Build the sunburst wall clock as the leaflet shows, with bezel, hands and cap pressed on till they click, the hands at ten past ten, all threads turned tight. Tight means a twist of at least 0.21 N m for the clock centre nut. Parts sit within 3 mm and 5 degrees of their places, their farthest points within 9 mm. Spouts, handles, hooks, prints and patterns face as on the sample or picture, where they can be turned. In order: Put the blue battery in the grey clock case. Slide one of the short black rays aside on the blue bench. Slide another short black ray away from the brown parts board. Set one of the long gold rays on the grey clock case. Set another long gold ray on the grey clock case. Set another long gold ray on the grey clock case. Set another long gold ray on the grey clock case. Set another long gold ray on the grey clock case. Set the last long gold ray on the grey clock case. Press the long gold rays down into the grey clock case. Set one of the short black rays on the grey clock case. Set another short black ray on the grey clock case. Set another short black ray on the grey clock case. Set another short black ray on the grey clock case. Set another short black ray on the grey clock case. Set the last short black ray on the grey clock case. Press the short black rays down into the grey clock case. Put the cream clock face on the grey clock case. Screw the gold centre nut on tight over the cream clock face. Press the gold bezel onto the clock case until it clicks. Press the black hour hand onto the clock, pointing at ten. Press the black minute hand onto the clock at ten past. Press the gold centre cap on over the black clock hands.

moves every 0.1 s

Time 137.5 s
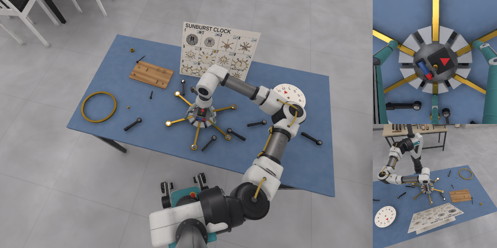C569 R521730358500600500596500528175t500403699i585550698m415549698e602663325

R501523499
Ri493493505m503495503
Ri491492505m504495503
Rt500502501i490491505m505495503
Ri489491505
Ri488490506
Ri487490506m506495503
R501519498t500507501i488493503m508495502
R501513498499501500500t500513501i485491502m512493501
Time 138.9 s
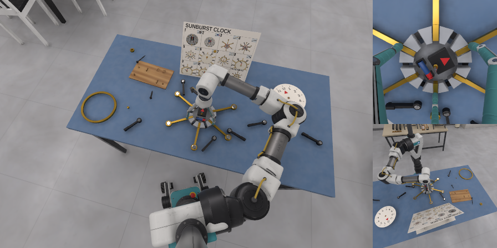C569 R521729357500600500596500528164t500414700i577544700m422546700e603663324

R501518499
hold
hold
R502518499t500543504i442466502m559464502
R500500501500500500500t500542504i443466502m559465503
hold
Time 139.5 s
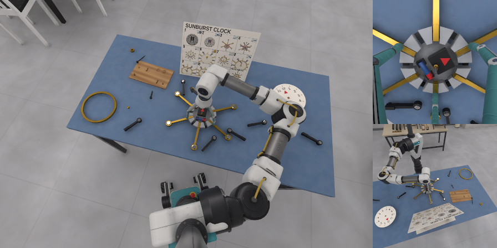C569 R521729358500600500596500528163t500415700i576545700m423546700e602663325

Rm558465502
Rt500533504i454473503m549471504
Rt500522503i468481503m535479503
Rt500518502i468481502m536479503
Rt500520502i466480502m538478502
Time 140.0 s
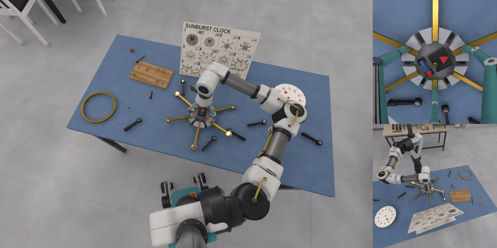C569 R520726358500600501596500528138t500428702i564538703m431539702e602661325

R500518499t500518502i469481502m536480503
R501526498t500504502i485491503m519489504
R502532497t500485500i508504500m496502501
R502531497t500478497i517510497m487508498
R502524497499500499500t500480497i516509497m488507498
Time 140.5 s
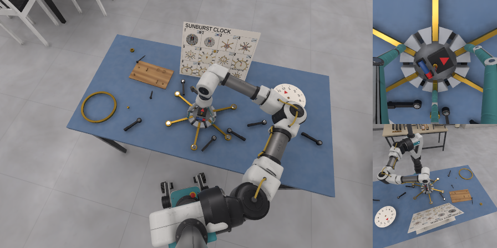C569 R520728358499600501596501528153t500418703i571541702m426542702e603663324

Rt500480495i517510496m487508497
Rt500493498i516509495m485507496
Rt500501500i518507494m483506495
R505522500t500504501i519507494m482505495
R505524499i509503497m482505495
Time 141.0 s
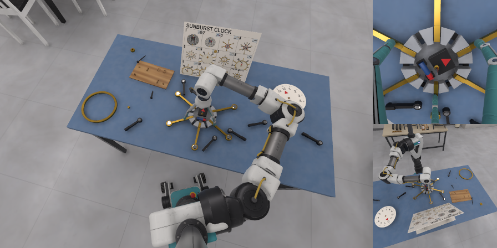C569 R521730358500600500596500528175t500398697i592552696m410552697e603663324

R503520498t500508503i495497502m501498501
R502520499t500510504i492497503m506497503
R503518499t500511504i490495504m509495504
R502511499t500512504i488494505m511494504
R502504499t500513505i486493506m513493505
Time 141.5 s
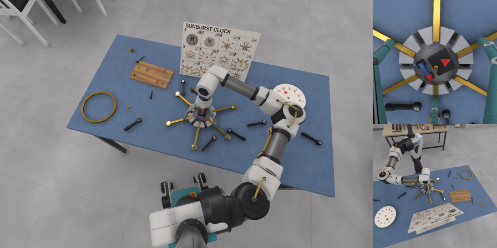C569 R520731358499600500596501528175t500398697i593553695m407553695e603664324

R502498498t500514506i485492507m515492506
R502491498t500515506i484491507m515492507
R501484498500500499500i484492506m514493506
R500480498500496499500t500509502
R499483498500489499500t500503500m501500500
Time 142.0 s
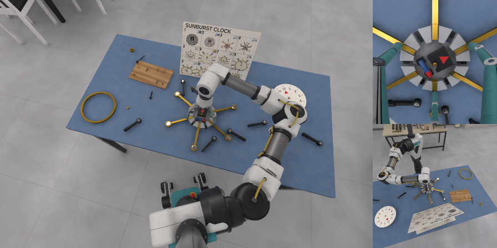C569 R521726356500600500596500529162t500413703i575544702m424544703e603662322

R499489498500479500500t500494498i505502499m495503498
R499496499500468500500t500491497i508504497m493504497
R499498499500458500500t500492498i508504497
R499499499500451500500t500496499
R499500499500449500500e501497499
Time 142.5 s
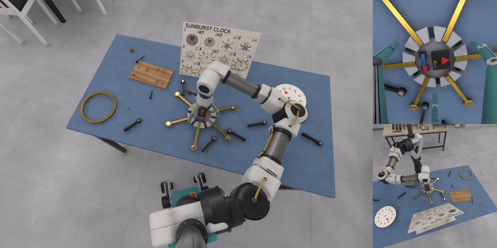C569 R521724356500600500578500563175t500405700i582547700m418548700e602661323

R500500499500453500500m499500500
R500500499500460500500
R499500498500471500500
R499501499500481500500
R499504499500490500500
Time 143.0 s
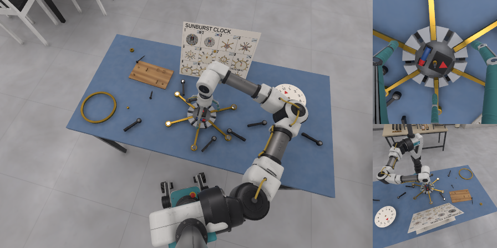C569 R521724356500600500530500595175t500404700i583548700m416548700e602660323

R499507499
R499510499
R499512499
R499512499
R500513498
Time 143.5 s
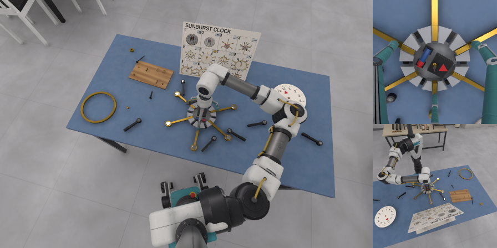C569 R521728356500600500524500597175t500404700i583548700m416548700e602662323

R500514498
R500517498
R500521499
R501523500m502499501
hold
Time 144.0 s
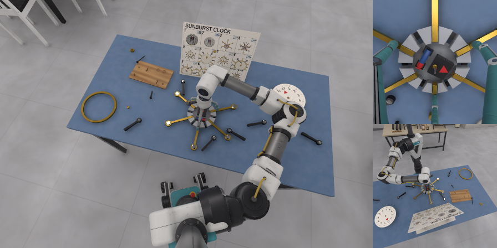C569 R520730358500600501524499597175t500403699i583549699m414549698e602663325

R501523500t500501500i501499501m504498502
hold
hold
Ri496497502m508496503
Ri494496503m509496504
R501519498t500507501i491494502m510495503
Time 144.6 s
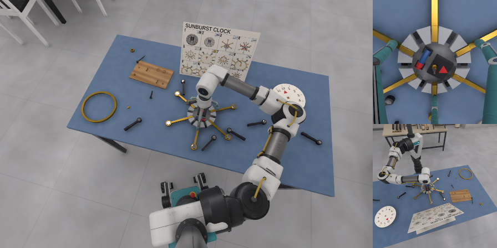C569 R521730359500600501524499597175t500402699i588551698m412550697e602663325

R501514498t500513501i486492502m514493503
R501510498t500506502i491495504m510495504
R501508499t500521506i472484509m528484508
Rt500538507i451471510m548472509
R500511499t500554505i432461505m568461505
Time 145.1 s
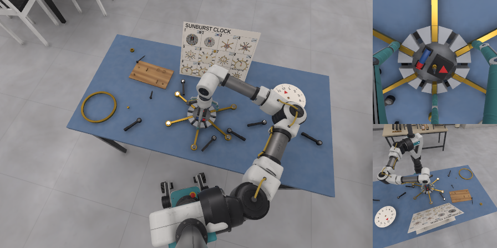C569 R521730358499600501524500597167t500411700i577545700m421546699e603663324

R500515499i440465502
R501517499i442466501m561464502
R501518500t500545504i443466501m560464502
Rt500541504i448469502m555466503
R501518500m555467504
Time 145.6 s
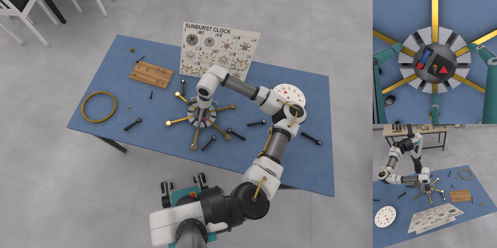C569 R520730358499600501524499597163t500413699i575544700m422546699e603663325

Rt500540505i449469503m554467504
Ri450470503m554468504
Rt500540505m553468504
R499500501500500500500m554468504
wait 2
Rt500534504i459475503m546474504
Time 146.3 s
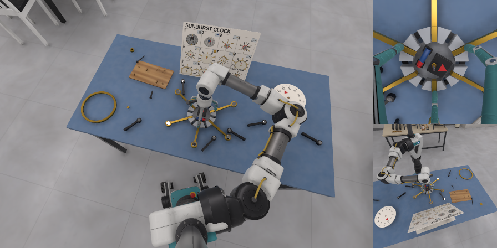C569 R520727358499600501523499597147t500418701i566538703m429541701e603662324

Rt500525504i470482504m535480505
Rt500515503i483490502m522488503
Rt500508502i492495502m513493503
R500515499t500506502i496497501m510495502
R501522498499501499500t500501502i502501501m503498502
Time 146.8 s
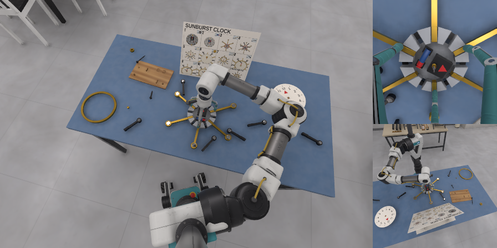C569 R520728357499600501524499597153t500413700i568540702m427542701e602662324

R502525498499501499500t500494501i510506499m495503500
R502524498t500491500i515508498m490506499
Rt500492499i516508497m489506499
Rt500493498i518509495m488506497
Rt500495498i520510494m487506497
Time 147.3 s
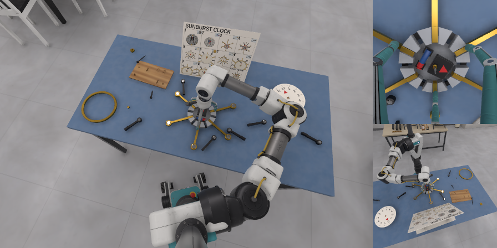C569 R520729359500600504524496597166t500404700i573544702m425545702e603663325

Ri522511493m485506496
R503522501t500497499i507503497m485506496
R504523499i496498502m485507496
R503521497t500501501i490495504m501500500
R502521497t500503502i488495505m505497502
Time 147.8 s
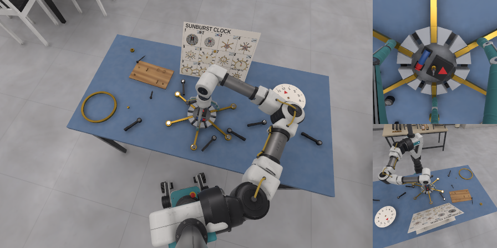C569 R520731358500600499524501597175t500399698i593552696m408553696e602664325

R503519497t500503502i487494506m508496503
R503512497t500504502i485493506m510495504
R503504497t500505502i483492507m511494505
R502496497t500506502i481492507m513493505
R502487497501502499500t500507502i480491507m513493505
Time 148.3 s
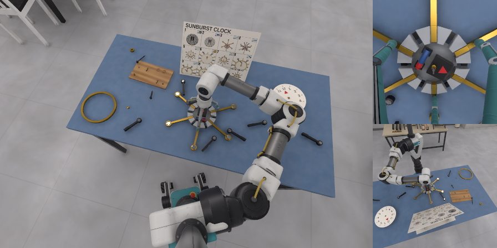C569 R521730357500600499524501597175t500402699i585549699m414549699e602663323

R501481497501509499500i482492506m512494504
R500477498500516499500t500502500
R499479498500520500500t500498499i498499501m497502499
R499484498500520500500i509504497m494503498
Ri511505497
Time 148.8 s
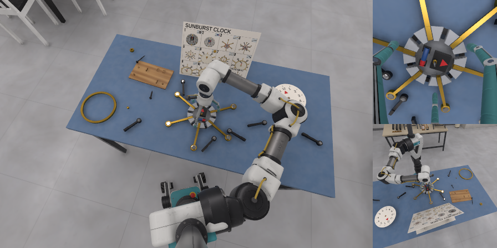C569 R521722356500600500545500589173t500405699i577545702m418547700e602661323

R499495499500507500500t500499500i509504497
hold
Ri502501499
hold
Rt500501500i499500500m501499500
R501500497t500507500i494497500m506496500
R505500495t500512500i490494500m511494500
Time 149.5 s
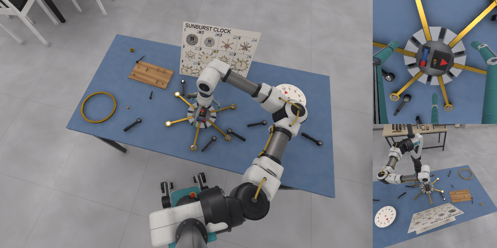C569 R521721356500600499548500588175t500405700i582548700m418547700e602660323

R513500490500501500500t500512500i490494500m510494500
R521499485t500512500i491494500m510494500
R529499480t500512500i490494500m510494500
R535499477500502500500t500511500i491494500m510494500
R538499474t500511500i490495500m510494500
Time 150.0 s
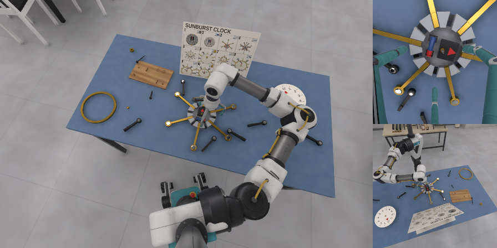C569 R530722350500600500549500587133t500427700i564537700m437536700e611660316

R539499473500502499500t500511500i490494500m510494500
R540499473500502499500t500511500i490495500m510494500
R540499474t500511500i490494500m510494500
R540499474500502500500t500512500i490494500m510494500
R540499473500502500500t500512500i490494500m510494500
